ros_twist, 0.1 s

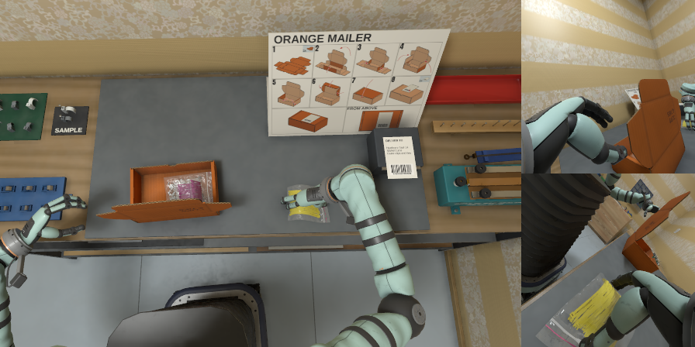R 411 -330 819, 0 1 -100, 7 100 1, 81, tips 13 -10 102, 18 82 105, 3 92 104. L 399 194 975, 14 -80 -58, -79 26 -56, 42, tips 13 -12 104, 18 -66 105, 3 -67 105. Base. Camera 222 -198 1808, 28 -2 -96, -9 -100 0

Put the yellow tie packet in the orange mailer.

right_twist: {linear: {x: 0.001, y: -0.002, z: 0.004}, angular: {x: 0.00, y: 0.00, z: 0.00}}
right_gripper: {position: 0.069}
right_thumb: {thumb_x: 0.002, thumb_y: 0.012, thumb_z: 0.012}
right_index: {index_x: 0.000, index_y: 0.000, index_z: 0.000}
right_middle: {middle_x: 0.000, middle_y: 0.000, middle_z: 0.000}
left_twist: {linear: {x: 0.000, y: 0.000, z: 0.000}, angular: {x: 0.00, y: 0.00, z: 0.00}}
left_gripper: {position: 0.042}
left_thumb: {thumb_x: 0.000, thumb_y: 0.000, thumb_z: 0.000}
left_index: {index_x: 0.000, index_y: 0.000, index_z: 0.000}
left_middle: {middle_x: 0.000, middle_y: 0.000, middle_z: 0.000}
cmd_vel: {linear: {x: 0.000, y: 0.000}, angular: {z: 0.00}}
